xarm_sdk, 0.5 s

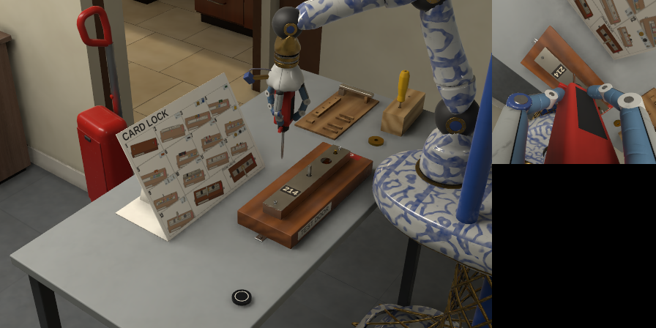R 408 260 275, 2 -2 -100, 27 -96 2, 38, tips 0 -23 145, 25 15 146, -26 14 146. Base. Camera -428 1508 1151, 50 -66 -56, -79 -61 0
arm.set_servo_cartesian([407.7, 259.7, 274.7, 178.7, -1.0, 15.9])
arm.set_gripper_position(229)
arm.move_thumb(0.0, -22.9, 144.9)
arm.move_index(25.2, 14.8, 145.5)
arm.move_middle(-25.8, 13.9, 145.9)
base.move(0.0, 0.0, 0.0)

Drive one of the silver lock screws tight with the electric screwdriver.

arm.set_servo_cartesian([358.3, 350.4, 247.4, 178.9, -1.1, 25.4])
arm.set_gripper_position(140)
arm.move_thumb(-1.0, 1.1, 132.0)
arm.move_index(-12.6, -2.7, 121.5)
arm.move_middle(15.2, -4.1, 117.9)
base.move(0.0, -0.1, 0.0)
